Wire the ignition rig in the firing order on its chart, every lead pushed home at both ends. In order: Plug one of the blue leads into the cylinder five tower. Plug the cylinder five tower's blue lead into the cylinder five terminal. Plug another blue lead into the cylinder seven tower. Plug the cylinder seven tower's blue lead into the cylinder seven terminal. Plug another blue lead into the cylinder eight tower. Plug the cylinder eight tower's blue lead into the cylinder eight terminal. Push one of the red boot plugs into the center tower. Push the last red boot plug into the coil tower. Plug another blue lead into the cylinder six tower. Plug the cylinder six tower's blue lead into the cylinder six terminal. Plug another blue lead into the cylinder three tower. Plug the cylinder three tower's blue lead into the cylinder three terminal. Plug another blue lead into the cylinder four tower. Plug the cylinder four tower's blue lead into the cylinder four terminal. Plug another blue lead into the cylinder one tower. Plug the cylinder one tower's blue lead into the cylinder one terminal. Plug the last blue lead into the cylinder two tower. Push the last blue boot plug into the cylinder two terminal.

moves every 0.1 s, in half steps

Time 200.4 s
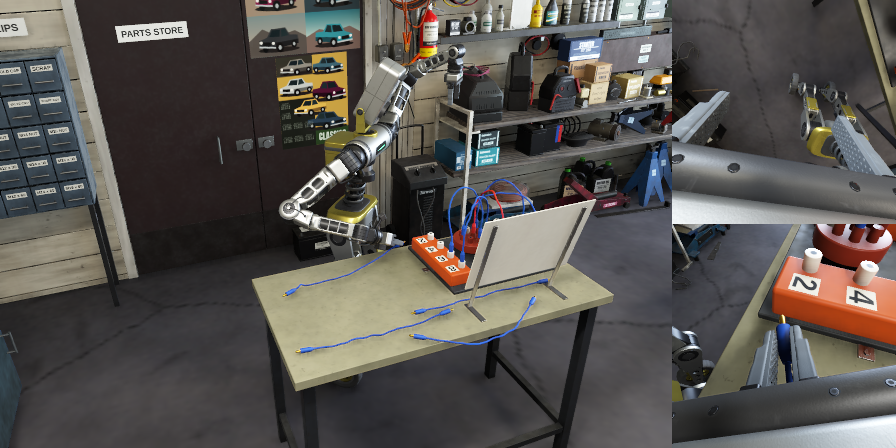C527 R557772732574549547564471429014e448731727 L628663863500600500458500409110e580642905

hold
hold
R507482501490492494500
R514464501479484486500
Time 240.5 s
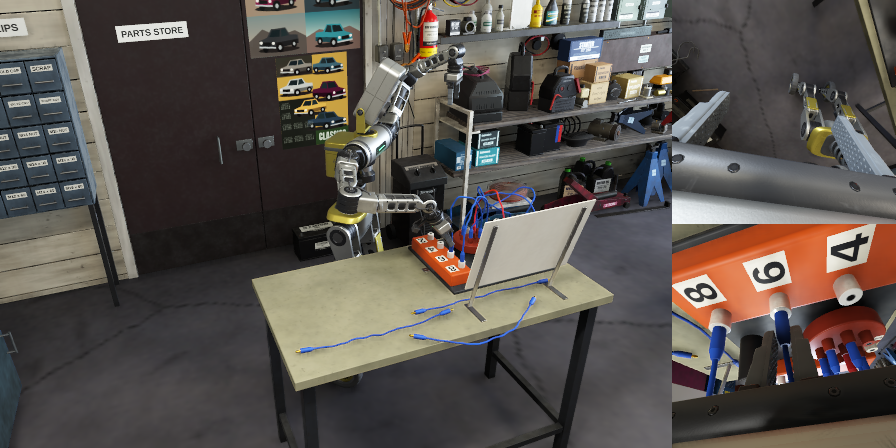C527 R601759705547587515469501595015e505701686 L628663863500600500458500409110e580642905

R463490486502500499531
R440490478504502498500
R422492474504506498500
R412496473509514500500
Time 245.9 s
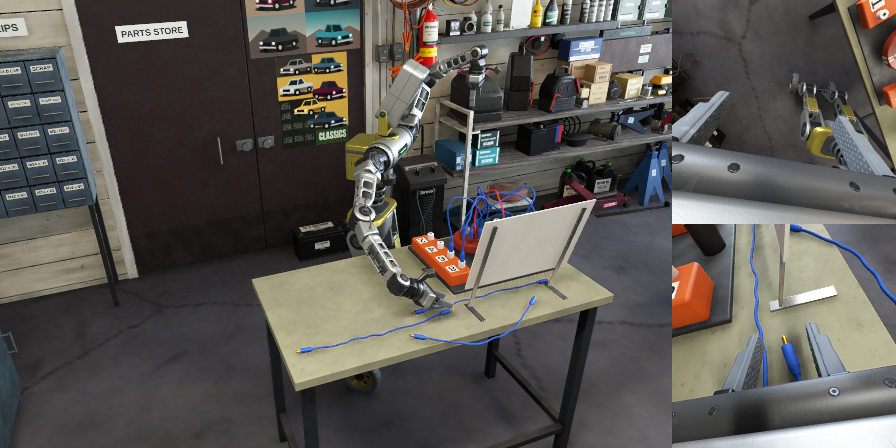C527 R588776635581552527532500405046e516717680 L650663853500600500458500409110e602642895

R500484500489504508500
R498462501481506515500e439444497
R496442502488504507500
R498434501501498497500
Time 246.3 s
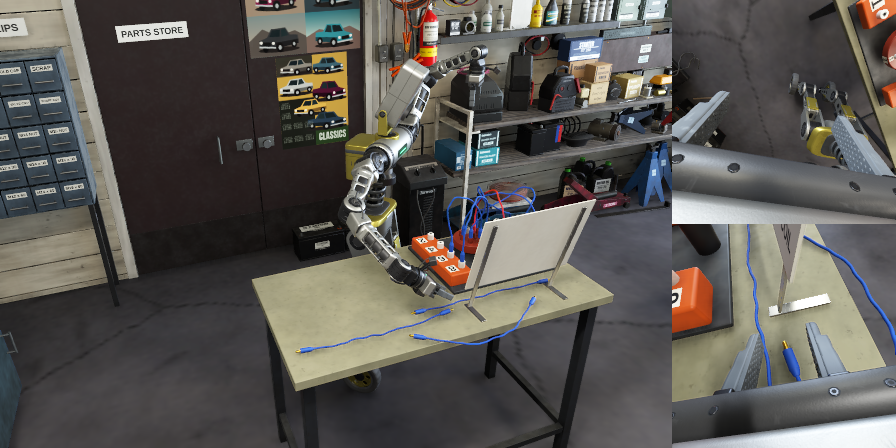C527 R587769635578559520529494404046e507709679 L650663853500600500458500409110e602642895

R499440498511496492500
R500450500514494488500
R498472501509496491500
R500490500
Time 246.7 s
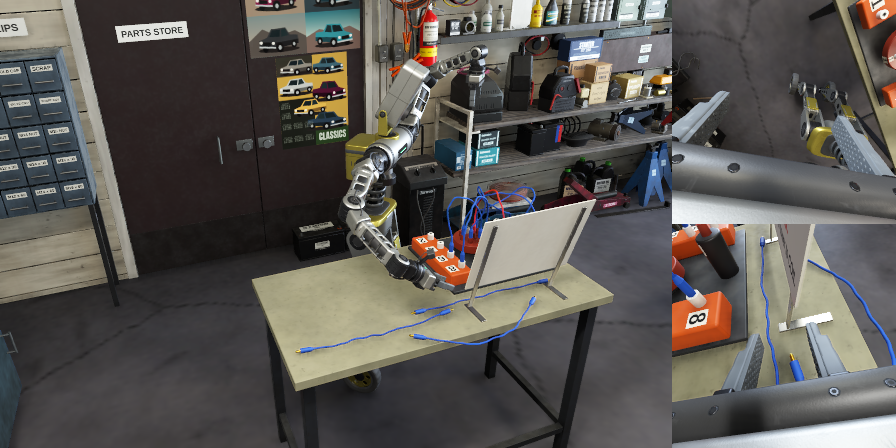C527 R587759635581552527532499405046e507707679 L650663853500600500458500409110e602642895

R500500500502500499500
hold
R500500500
R500500500
R500510500e502510499 L500510500e500510500
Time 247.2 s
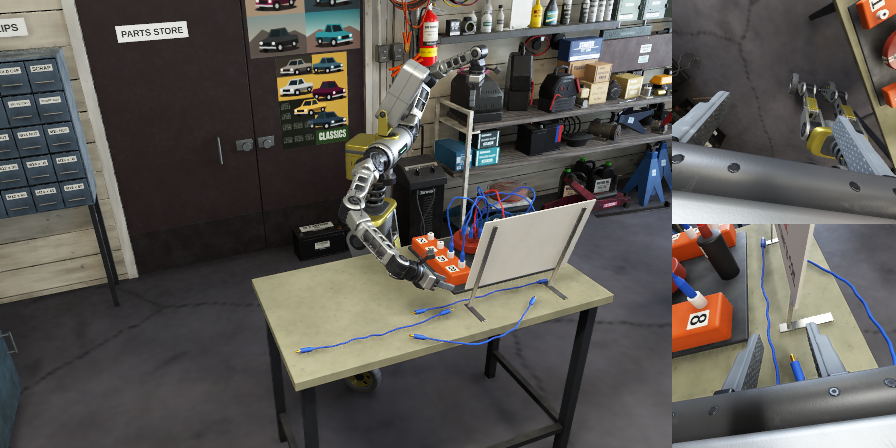C527 R587759635582551527532500405046e507707679 L650663853500600500458500409110e602642895

R500526500e502526499 L500526500e500526500
R500542500e502540499 L500540500e500540500
R500550500e503548501 L500550500e499546503
R500550500e503548501 L500552500e500546504
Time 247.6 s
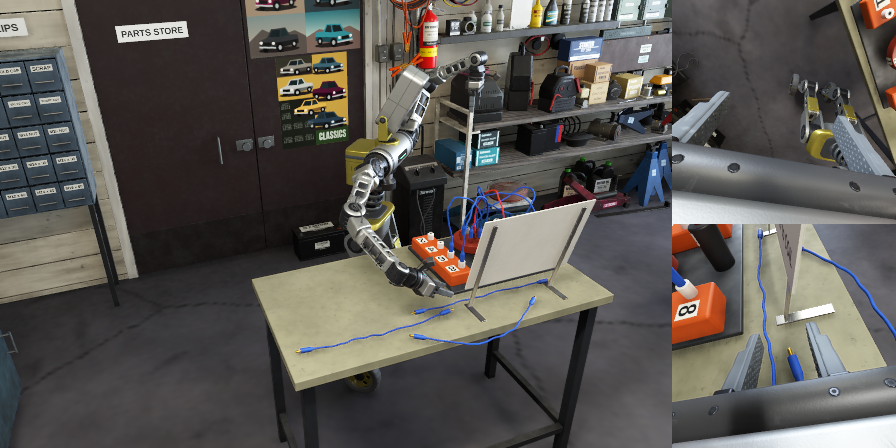C527 R587767635582551527532500405046e508715679 L650671853500600500458500409110e602649895

R501546502e502544499 L500544500e501542502
R500540500e500540500 L500538500e500540500
R500530500e497534499 L500530500e500536496
R500514500e497520499 Le499522494
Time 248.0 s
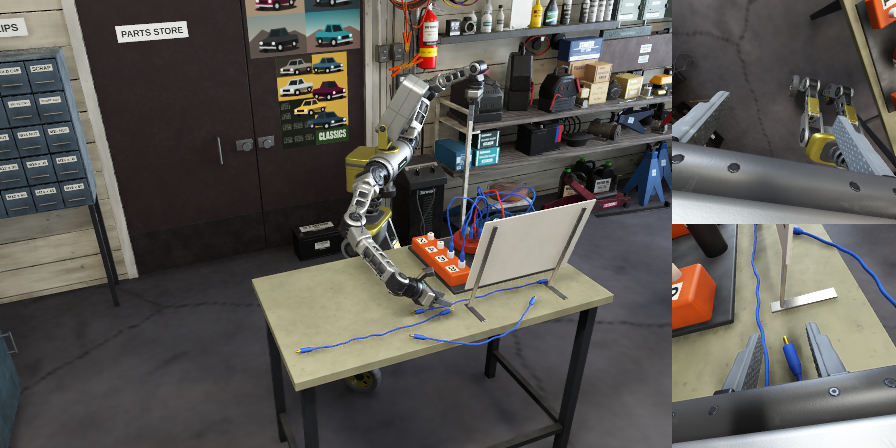C527 R587776635582551527532500405046e508724679 L650680853500600500458500409110e602658895

L500502500
hold
L500502500
hold
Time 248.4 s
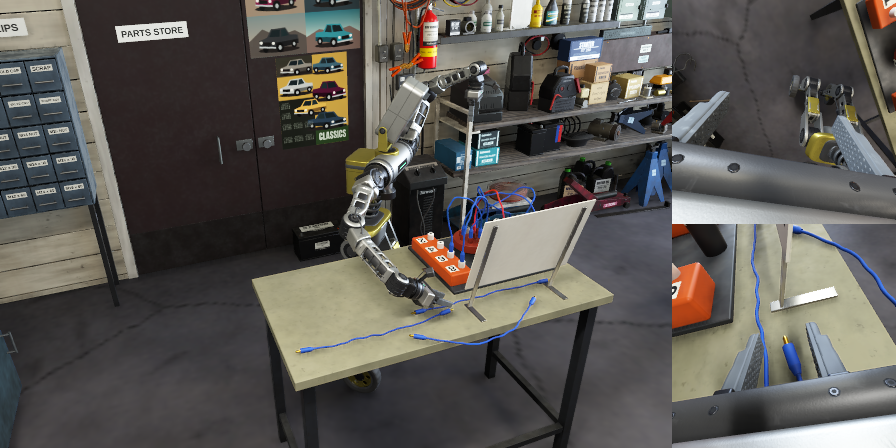C527 R587776635582551527532500405046e507725679 L650680853500600500458500409110e602659895

R500504500500500500481
R500520500
R500538500
R502544499e519538501
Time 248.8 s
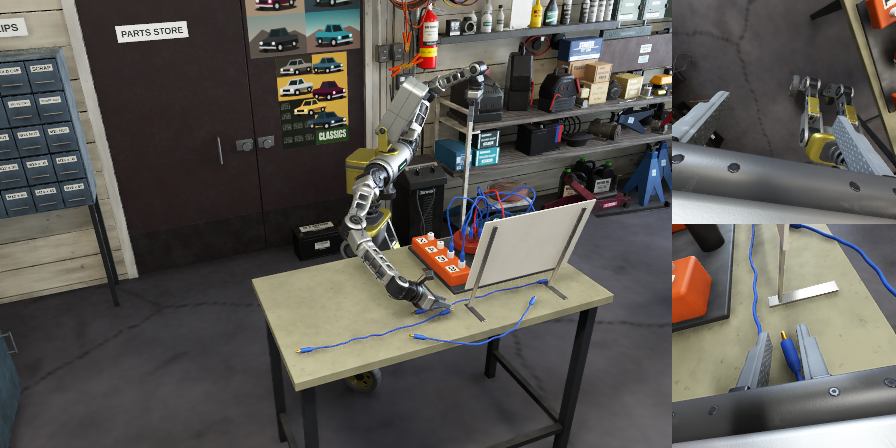C527 R587779635582551527532500405027e509727679 L650680853500600500458500409110e602659895

R502538499e515538503
R500530500501500502500e514530504
R500522500e511522503
R500514500
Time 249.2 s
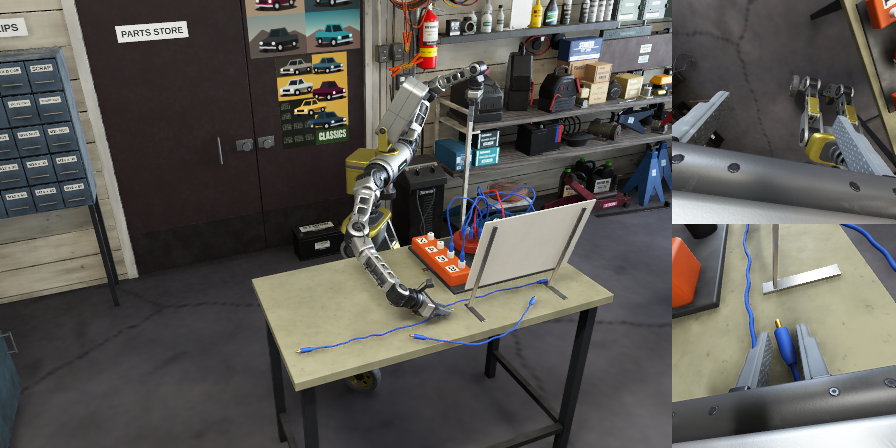C527 R588787635581551527532500405027e512734680 L650680853500600500458500409110e602659895

hold
hold
R500500500500500500473
hold
hold
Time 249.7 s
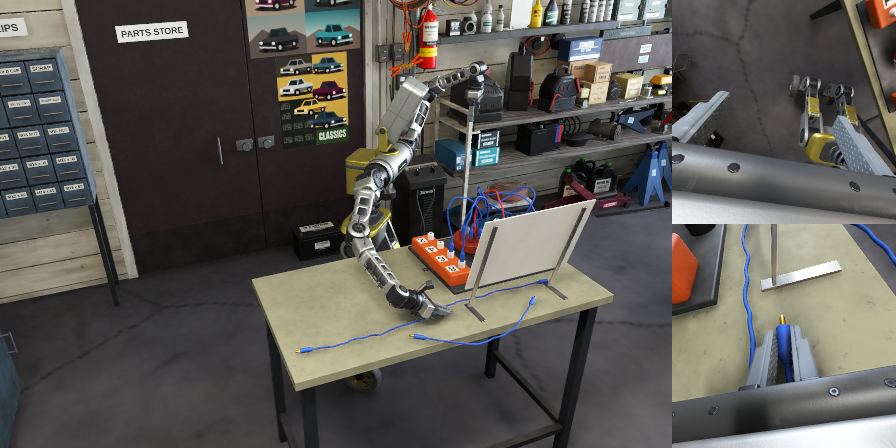C527 R587787635581551527532500405015e512734680 L650680853500600500458500409110e602659895

hold
R498498501
R500482509495498503500
R502464520489498506500
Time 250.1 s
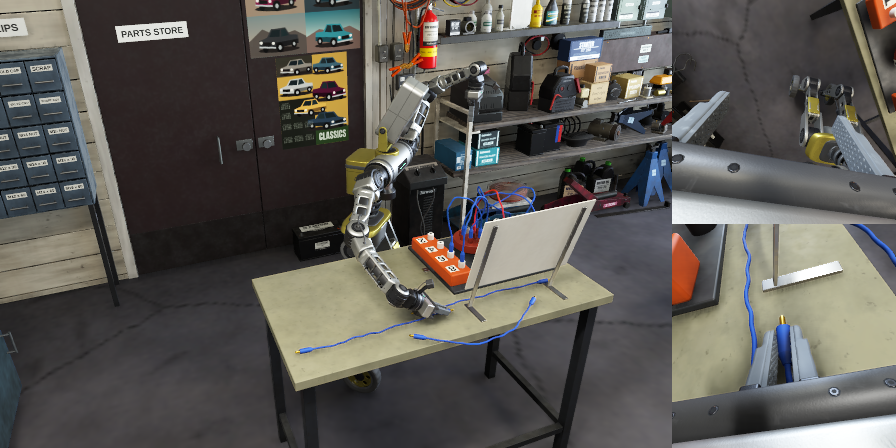C527 R588786636581552527532499405015e510732680 L650680853500600500458500409110e602659895

R501462527482496512500
R501468527475492516500
R500474530470488516500
R499476532468488517500
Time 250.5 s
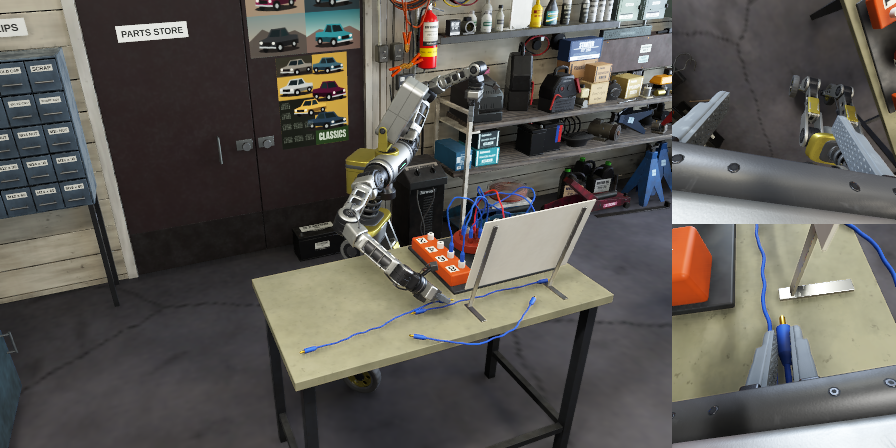C527 R588779642573565521538486409015e502718680 L650680853500600500458500409110e602659895

R498480538469486515500
R497482540470482512500
R497486545473478508500
R496488548475476505500
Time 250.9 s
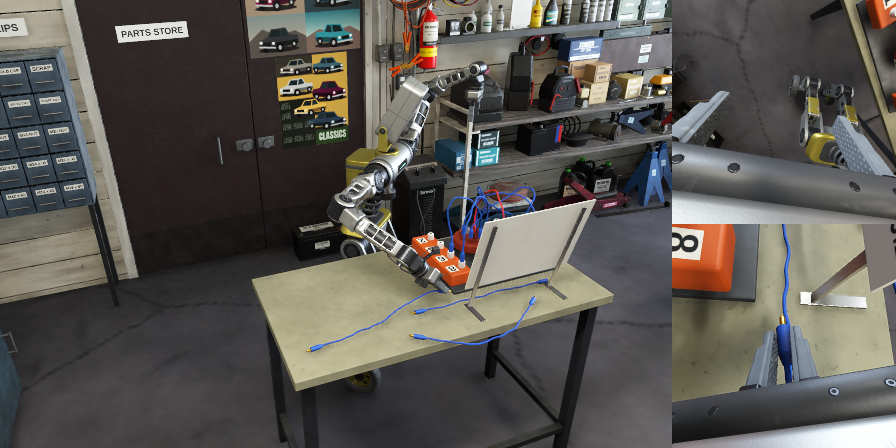C527 R587775649565575514549472417015e498706681 L650680853500600500458500409110e602659895

R496492550477474499500
R496496550480472493500
R496496548487472484500
R496498543490474478500
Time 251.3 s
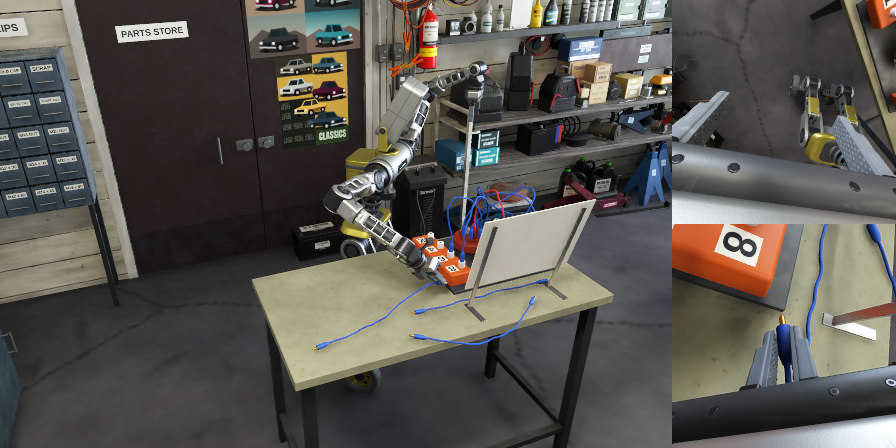C527 R587774661566574515564457436015e495699684 L650680853500600500458500409110e602659895

R497498540493476474500
R496498539496478472500
R497498524498486480500
R500500509
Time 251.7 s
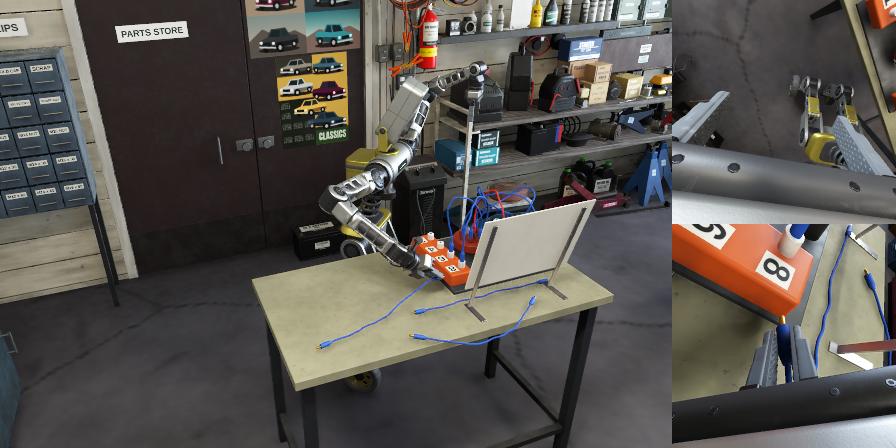C527 R586773668575562523563443447015e491700685 L650680853500600500458500409110e602659895

hold
hold
hold
R498492501e496496502 L500492500e500492500
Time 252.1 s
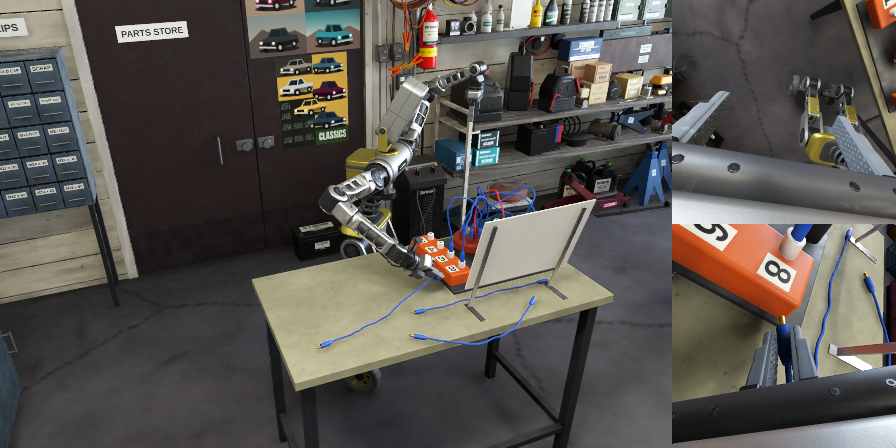C527 R586773669575562523563443448015e491701685 L650680853500600500458500409110e602659895

R500476500e496480502 L500476500e500476500
R500458500e498462501 L500460500e499462498
R500450500e498454501 L500450500e500454496
R500452500e498454501 L500450500e500454496
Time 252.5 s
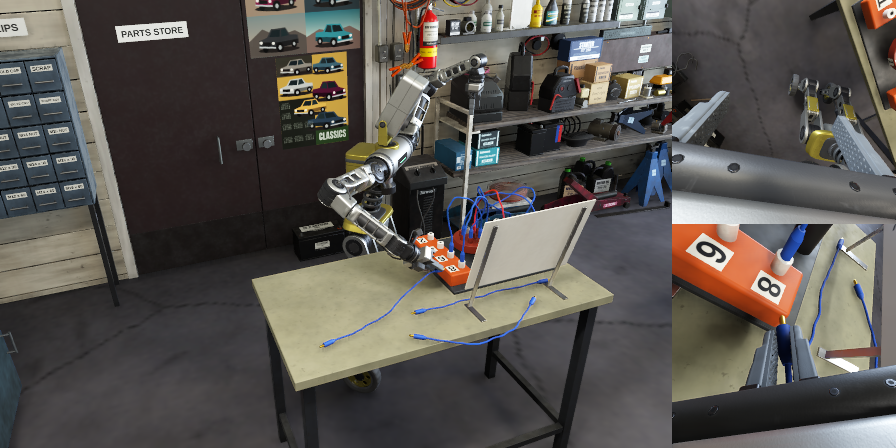C527 R586764669575562523563443448015e491694686 L650670853500600500458500409110e602652894

R500456500e500458500 L500456500e500458500
R500458500e500460500 L500460500e501460502
R500466500e502462499 L500468500e500462504
R500482500e504474498 L500482500e499474507
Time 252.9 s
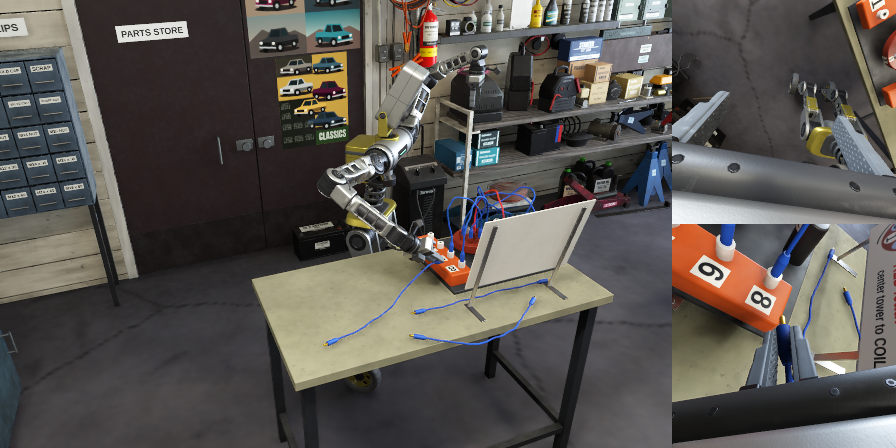C527 R586756669575562523563443448015e491685686 L650663853500600500458500409110e602642894

hold
hold
hold
hold
hold
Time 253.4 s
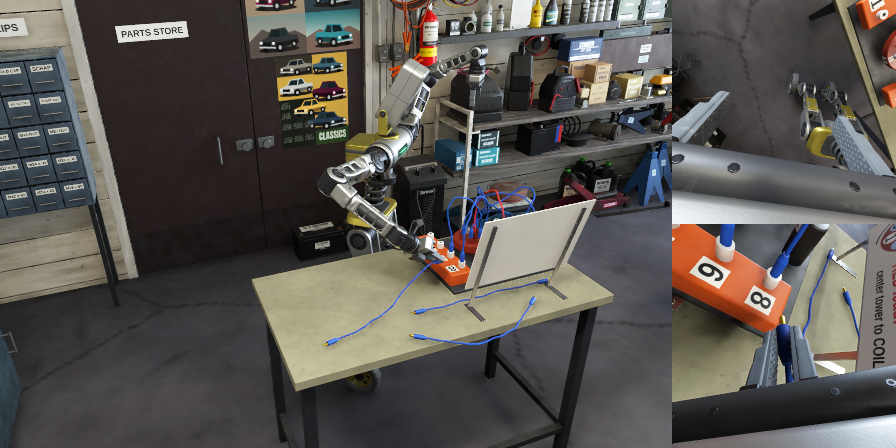C527 R586756669575562523563443448015e491684685 L650662853500600500458500409110e602641895

hold
B493500500
B480500500
L495498503 B467500500
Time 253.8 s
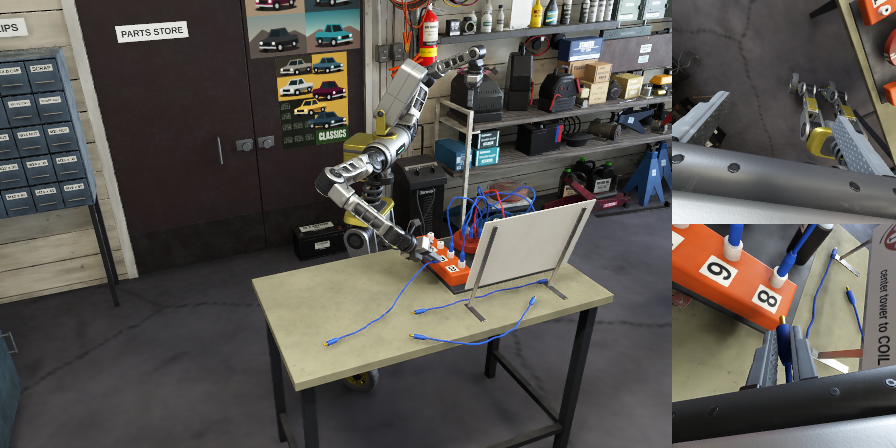C527 R583756670575562523563443448015e488684687 L648663854500600500458500409110e599641896

B462500500
B468500500
B483500500
hold
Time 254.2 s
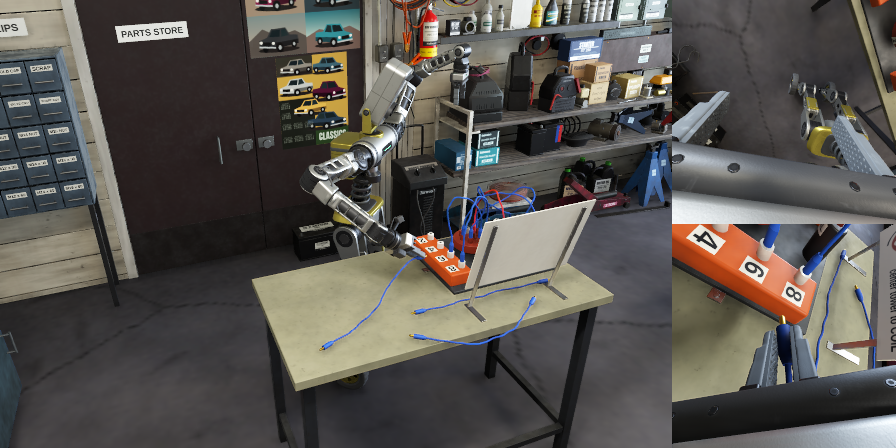C527 R570756676575562523563442448015e476684692 L634662860501600500458500409110e587641902

hold
hold
hold
hold
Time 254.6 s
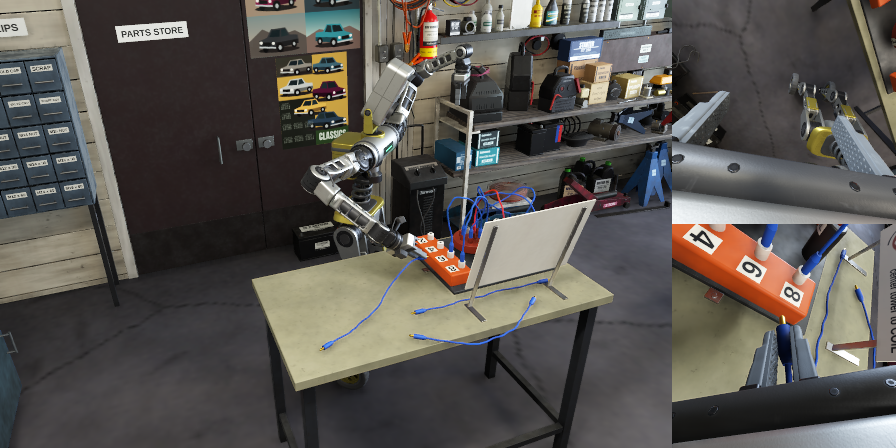C527 R571756675575562523563443448015e476684692 L636662860500600500458500409110e587641901

hold
R509496525493492504500
R516490550484484509500e496498502
R521486564478478510500e504492500
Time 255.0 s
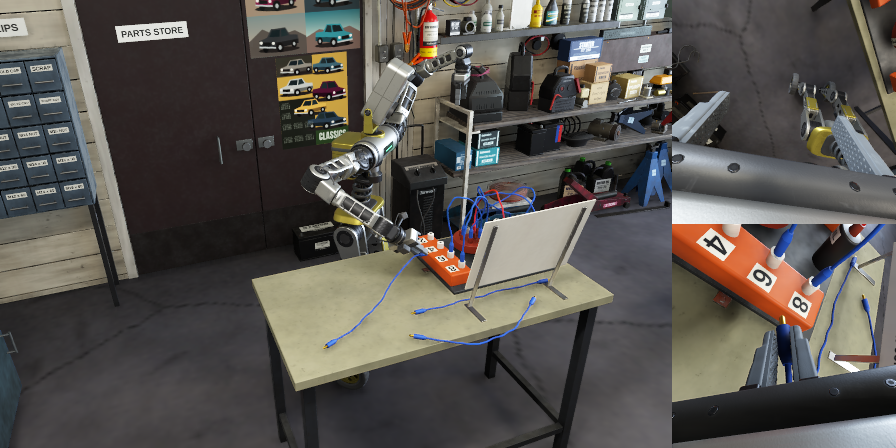C527 R574755682571566524569442457015e476683692 L636662860500600500458500409110e587641901

R524484569478474510500e511490496
R523488572478472510500
R525486571477470508500
R525486571478468505500
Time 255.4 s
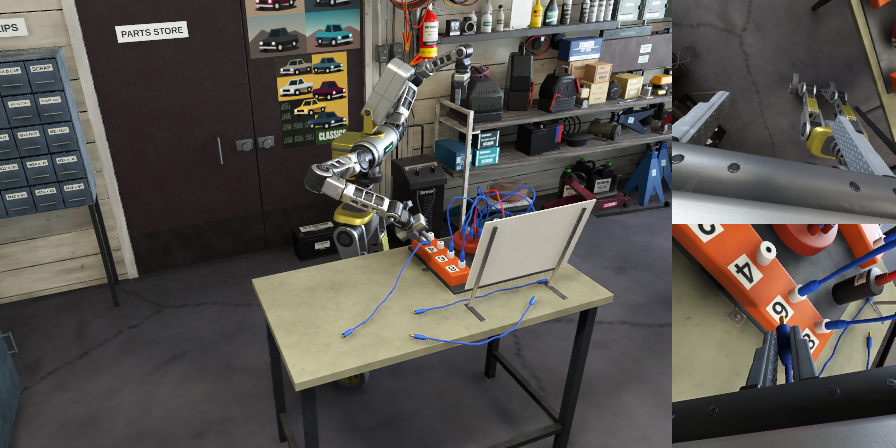C527 R579752698561575526580442484015e479682691 L636662860500600500458500409110e587641901

R525486571478468505500
R524486569479468503500
R523486567478468501500
R522488565478468501500
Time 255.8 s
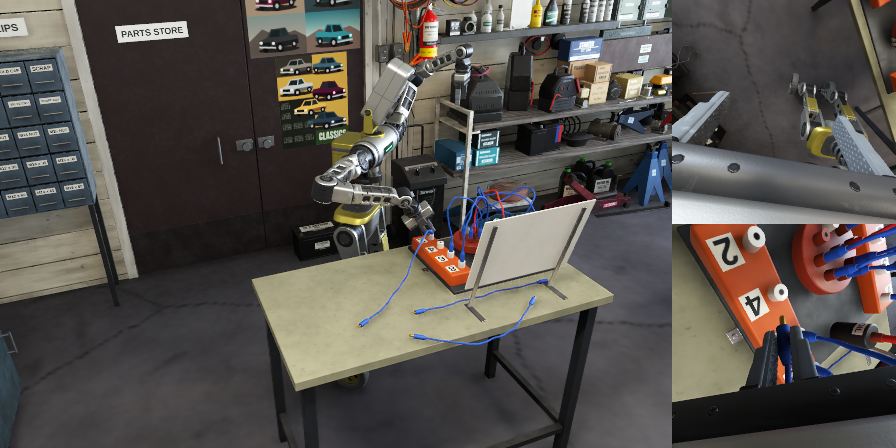C527 R584749713553581527581443513015e484691688 L636662860500600500458500409110e587641901

R521488564479470500500
R521488564478470498500e552590492
R522486561477468496500
R522486561477468496500
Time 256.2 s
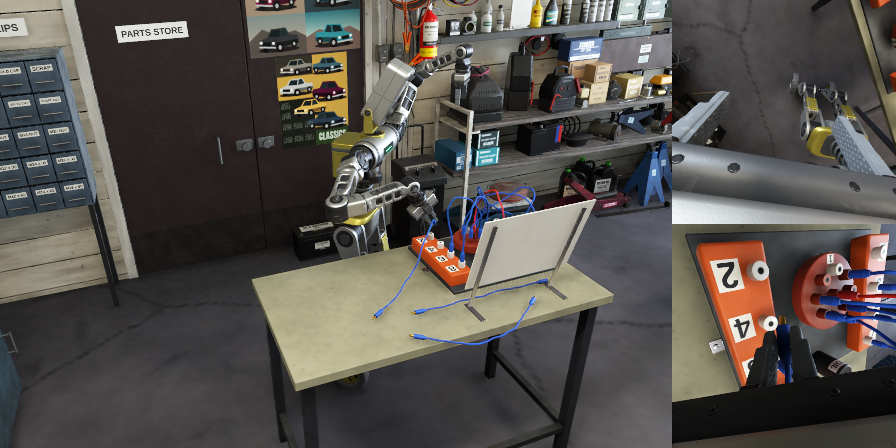C527 R589746726548584525574446540015e495709686 L636662860500600500458500409110e587641901

R522488561480468497500
R521488559479468495500
R524490556479468495500
R529492553479468495500
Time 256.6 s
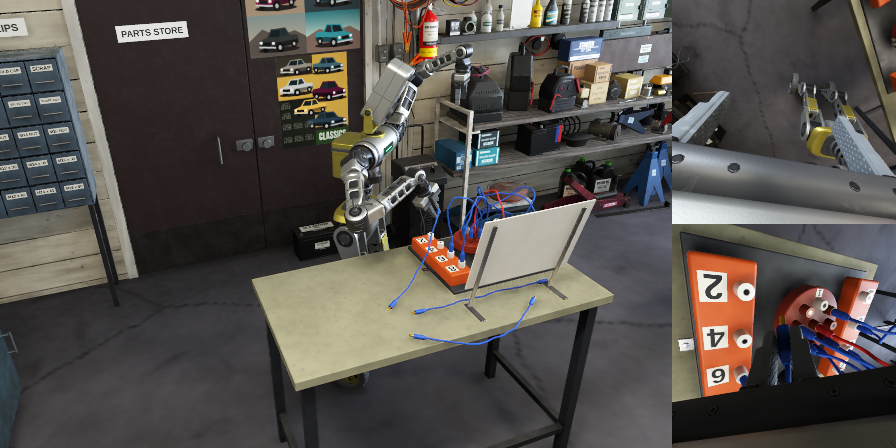C527 R594743739545586523560452564015e512721687 L636662860500600500458500409110e587641901

R535492547478468494500
R541494541479470491500
R546496534479470491500
R551498522480470493500
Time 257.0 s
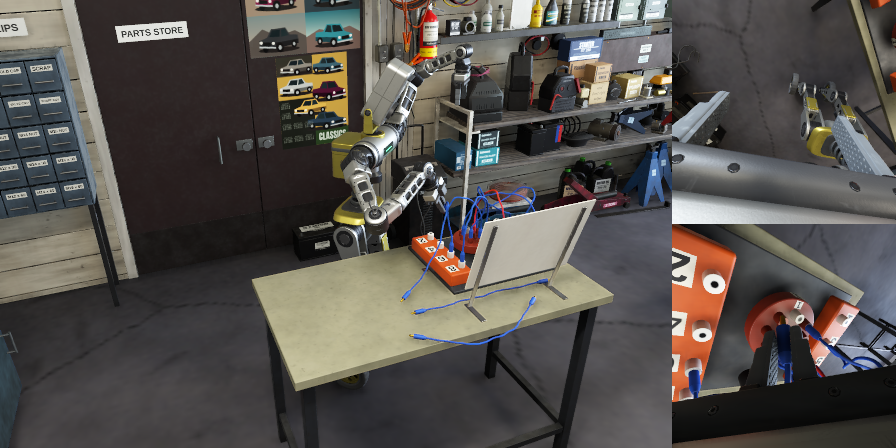C527 R604742747545587519540461583015e530725691 L636662860500600500458500409110e587641901

R553500514477470492500
R554504507477470492500
R556504501479470491500
R555504497478470489500
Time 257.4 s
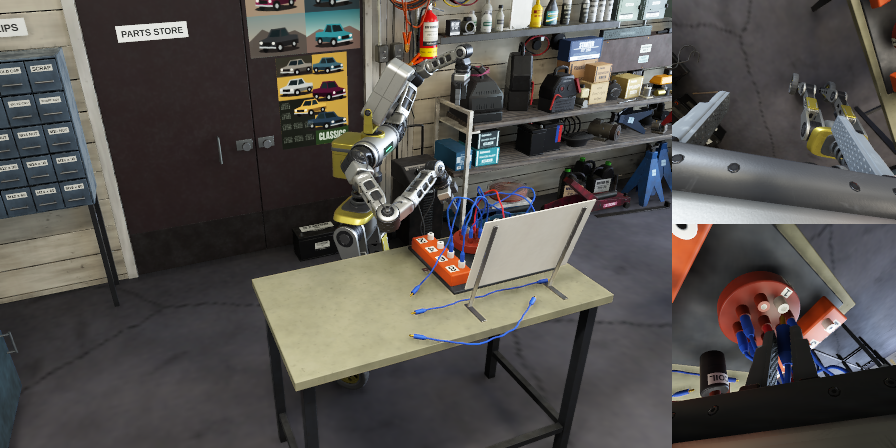C527 R616743748546587515518474595015e541725694 L636662860500600500458500409110e587641901

R553506496476472490500
R552506494476472490500
R552504494476472490500
R551506493476472490500
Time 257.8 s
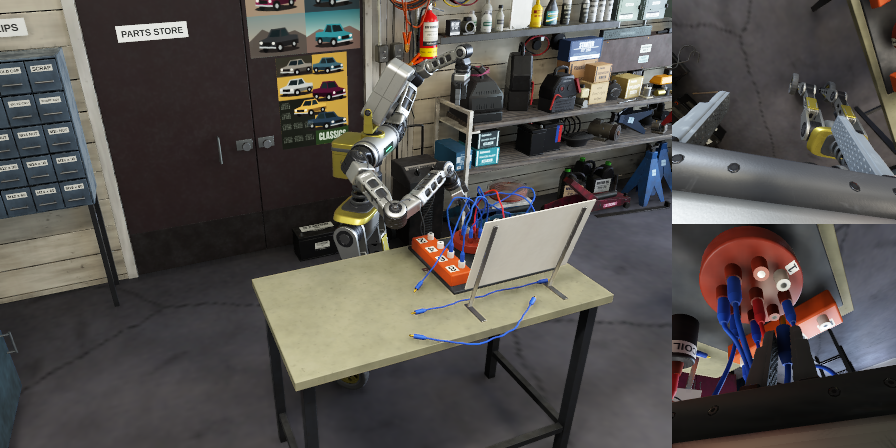C527 R627744747550586510495491600015e548723697 L636662860500600500458500409110e587641901

R555506493478474489500
R568518490485482493500
R573530487491490496500
R554542491
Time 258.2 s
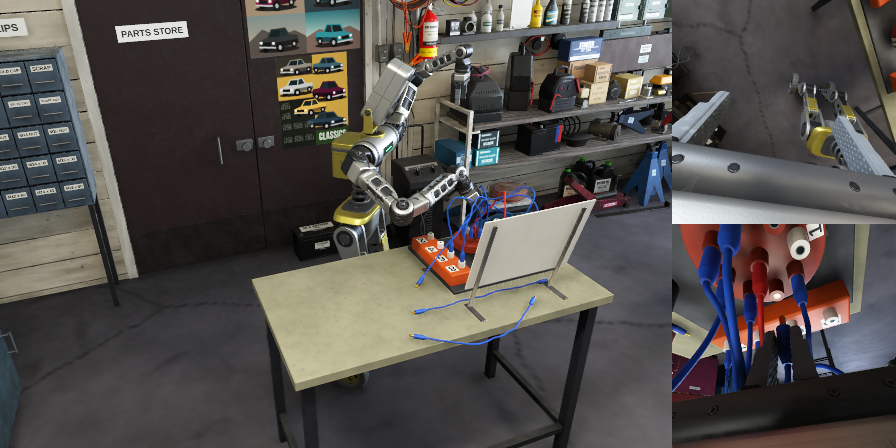C527 R641749745552585507483502599015e554722701 L636662860500600500458500409110e587641901

R527548495
R510544497
R502536499
R500524500
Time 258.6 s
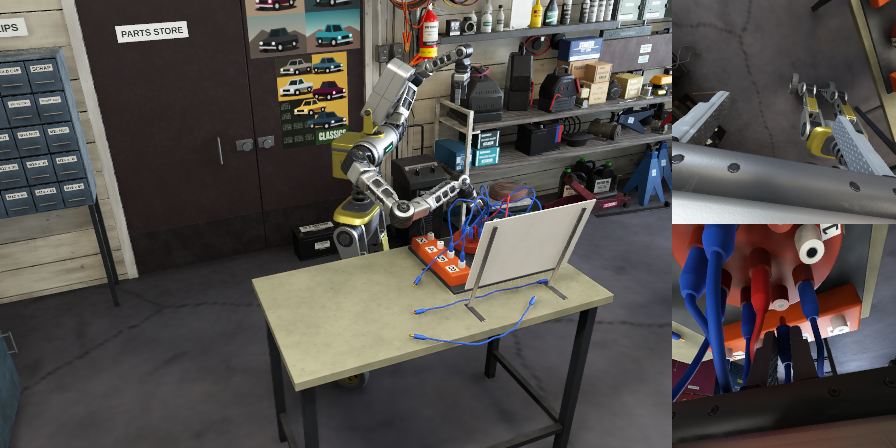C527 R643757744553584507483503599015e554725703 L636662860500600500458500409110e587641901

R497514499
hold
hold
hold
R496512500501500506500
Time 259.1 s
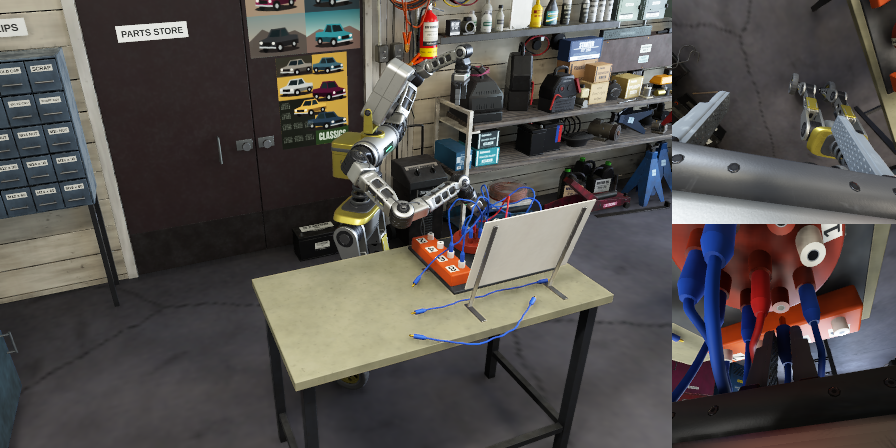C527 R643757744553585507483503599015e554726703 L636662860500600500458500409110e587641901

R493520499501500511500
R493520499503500510500
R496514497
R497514499
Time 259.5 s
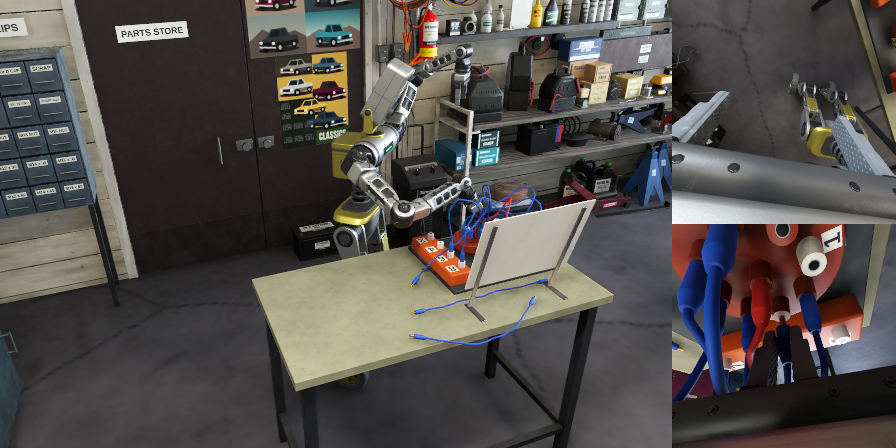C527 R643760744549587507482501598015e555726704 L636662860500600500458500409110e587641901

R497514499
hold
hold
hold
R496526497501502502500e496502497
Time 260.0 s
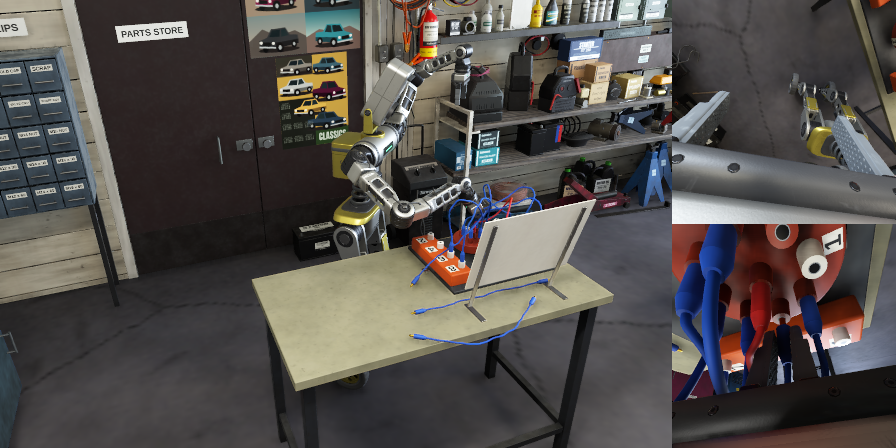C527 R643761745549587507482502598015e555726704 L636662860500600500458500409110e587641901

R495542496500502504500
R494550494502502508500
R493552492502504508500
R493548492
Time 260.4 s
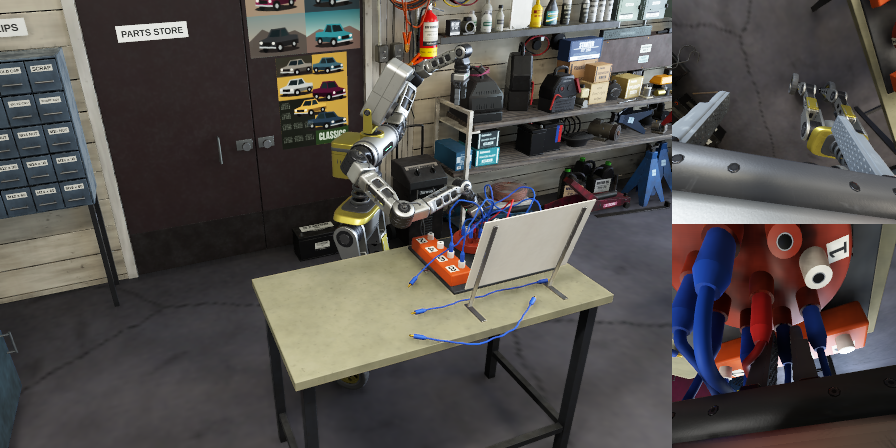C527 R643764744548587507483502599015e555727704 L635662860500600500458500409110e587641901

R493540492
R495522496502500504500
R497504499502500499500
R497500499
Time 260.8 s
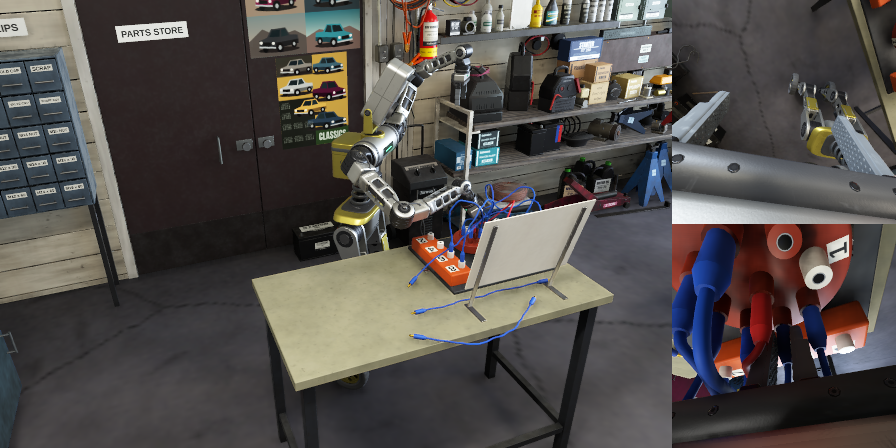C527 R643764744549587507483502599015e555727704 L636663860500600500458500409110e587642901

hold
R497500499504500498500
hold
hold
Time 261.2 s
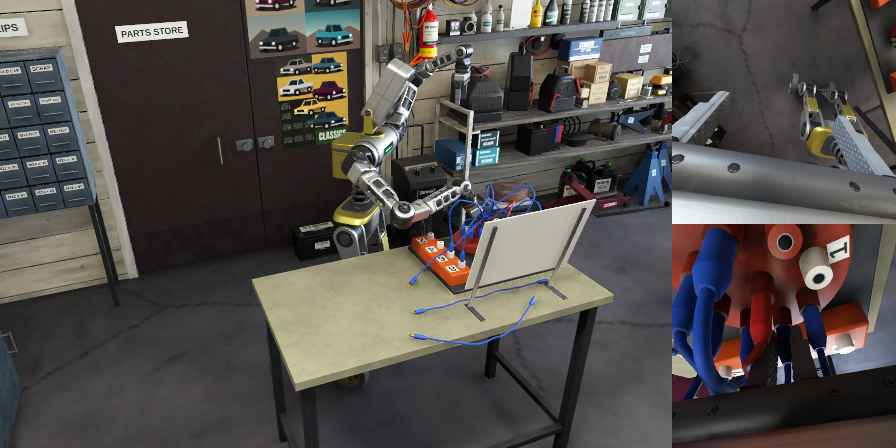C527 R643764744549587507483502598015e555727704 L636662860500600500458500409110e587641901

R497506499503500501500
R496512497504500503510
R496514497504502503507
R495510498
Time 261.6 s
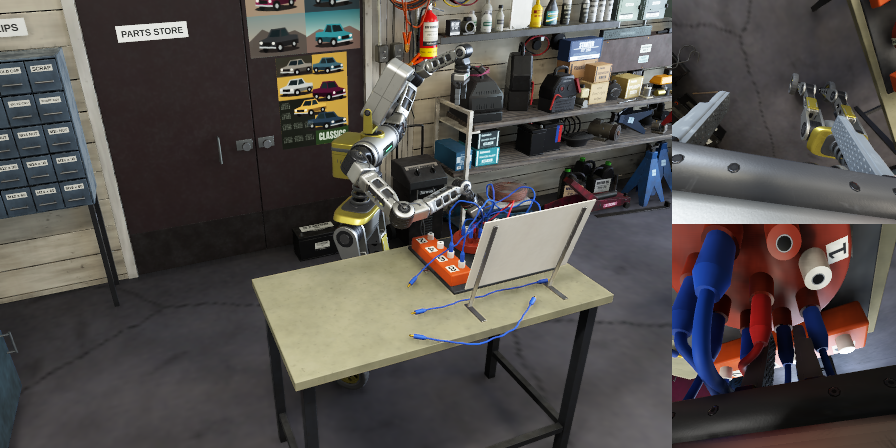C527 R643764744548587507484502599020e555727704 L635662860500600500458500409110e587641901

R490488499502500499500
R485464497503498501500
R481448494500498512500
R478442489496500523500
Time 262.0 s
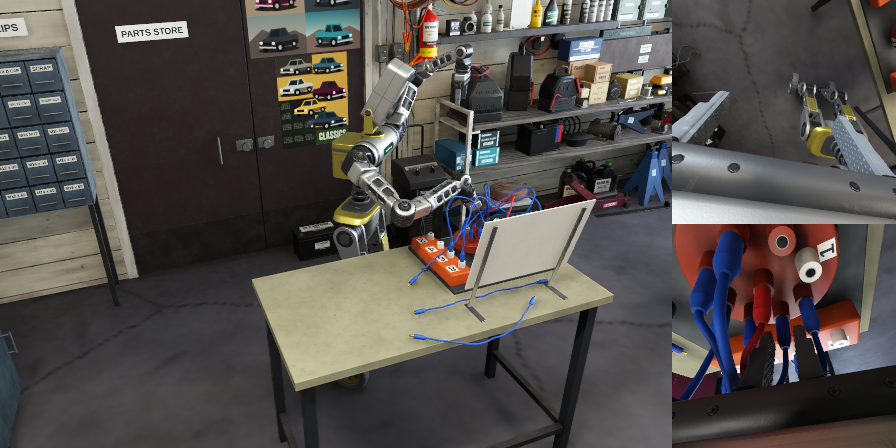C527 R640757744543590506482501598021e555724703 L636662860500600500458500409110e587641901

R470452491496500530500
R466464491496500534500
R460474490495502537500
R457484492494502535500
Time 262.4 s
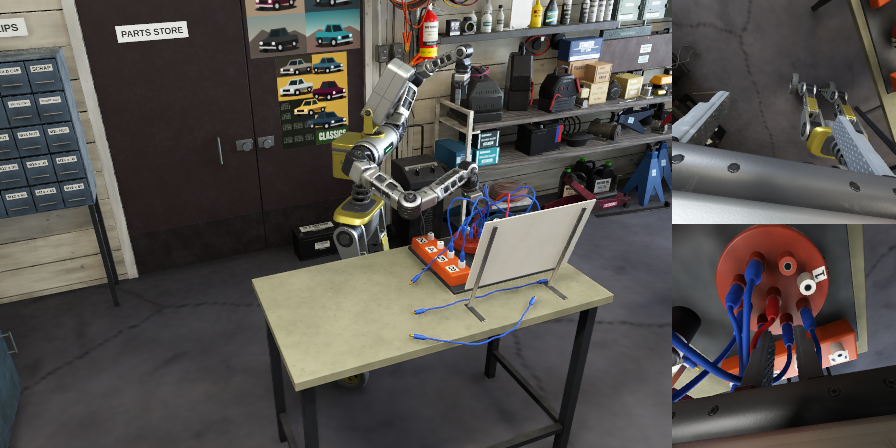C527 R633751743520598504483500598021e561717705 L636662860500600500458500409110e587641901

R453490489492500536500
R448490488492500536500e515466503
R442486486492502539500e513458499
R438488482490504540500e514458501
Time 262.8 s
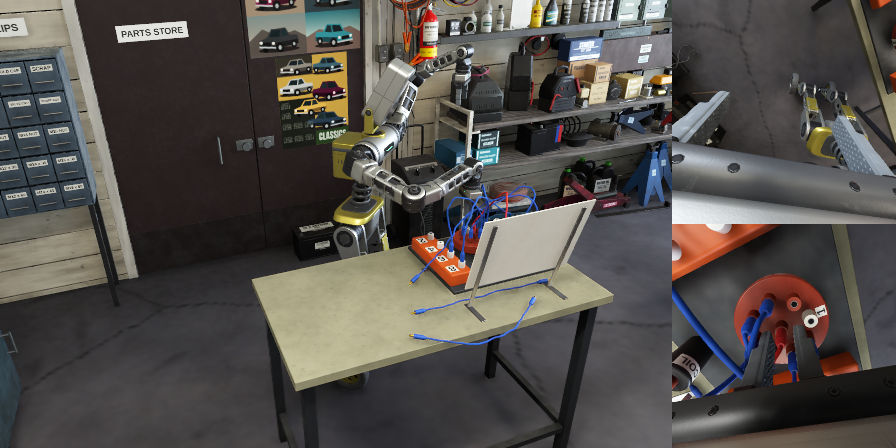C527 R623749741495600500482499598021e565711706 L636662860500600500458500409110e587641901

R448490488491502537500e515464506
R456496490493500538500e516468509
R451492490493500538500e513470507
R443486492492500532500e504472500
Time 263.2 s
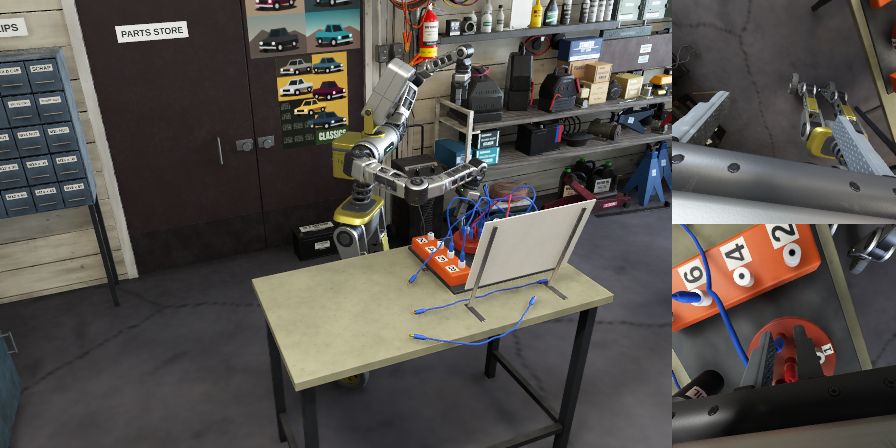C527 R613748739469595495482499598022e567704707 L636662860500600500458500409110e587641901

R448482508498496508500e487464480
R450472525503492485500e467454461
R437466527505488472500e445444446 Le502500499
R425468516506484469500e430450443
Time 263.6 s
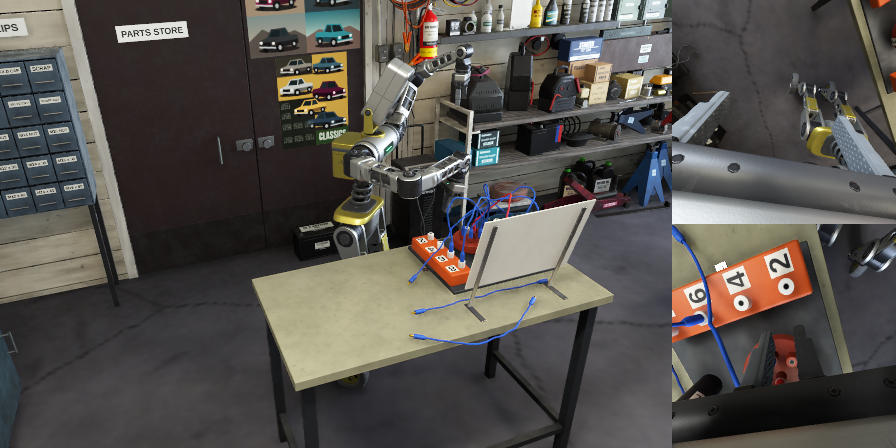C527 R600742743480598494475501597022e560694699 L636662860500600500458500409110e587641901

R422486483504482470500e408474436
R430504447503480471500
R441518421500480475500
R447524411498480480500
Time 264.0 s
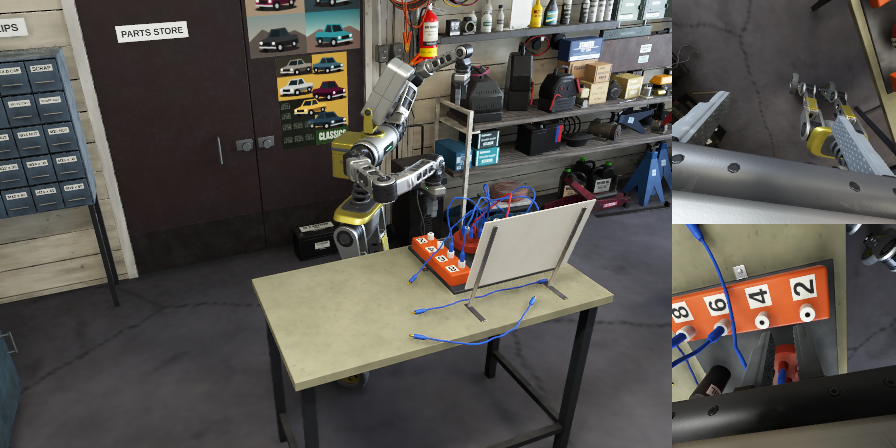C527 R586743731501600493462507592022e537692686 L636662860500600500458500409110e587641902

R450526409495480487500
R452526408491480491500
R451526406490482499500
R449530407489482504500
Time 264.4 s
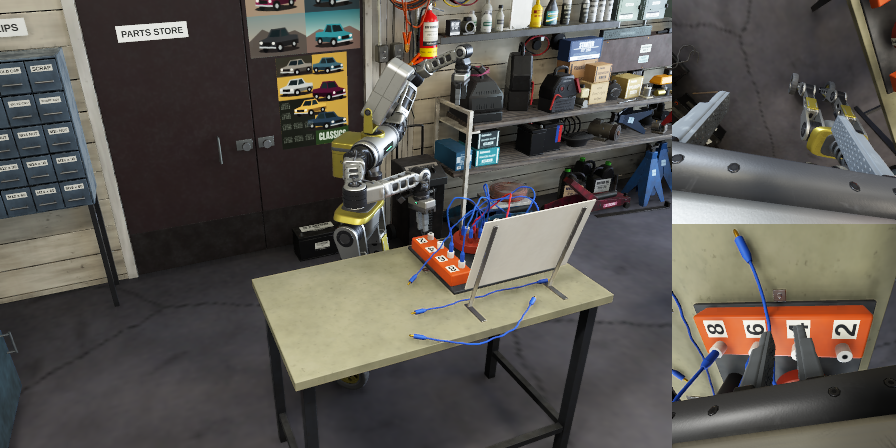C527 R575749711507599488450514585022e511695682 L636662860500600500458500409110e587641902

R449534407486482512500
R447538408484482520525
R451540415482484526500
R455544422482486530500
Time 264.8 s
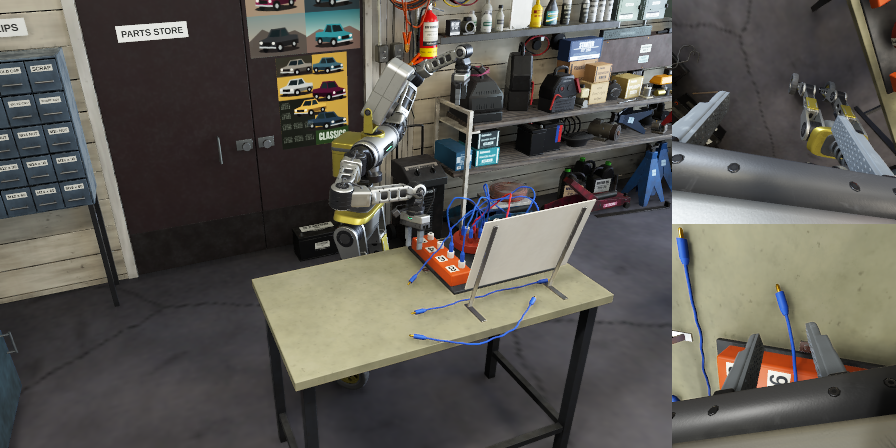C527 R565756694497598479438515577046e499696683 L636662860500600500458500409110e587641902

R466548434483490532500
R478552448484492534500
R495554466485492535500
R508556482487494535500
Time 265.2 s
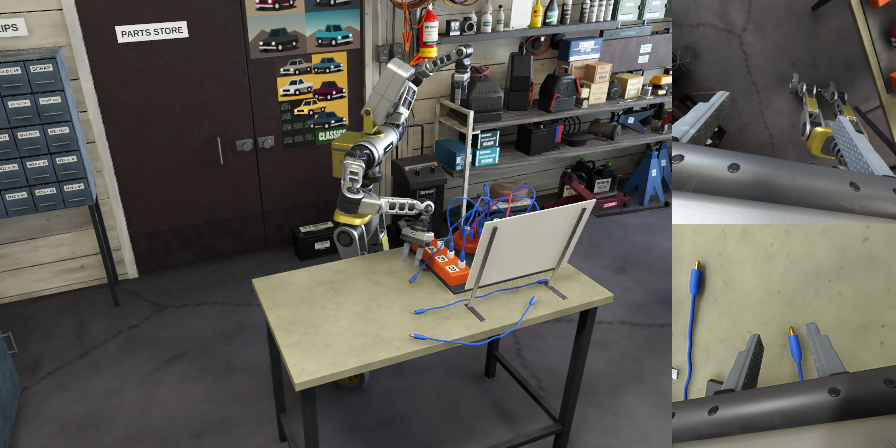C527 R560769682471590466430505571047e506700682 L636662860500600500458500409110e587641902

R515552494489496526500
R514544501493498515500e557516503
R508524502497498506500e529508503
R504506500e507502501
